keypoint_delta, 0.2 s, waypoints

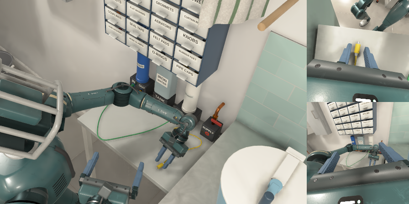R -42 695 446, 24 7 97, 97 -4 -24, 110. L 113 1121 729, -45 80 -40, -67 0 75, 34. Base. Camera 1149, 5 72 69, 100 -7 0

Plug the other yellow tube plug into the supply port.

R500500500 L500510500500500500500500500 B500500500
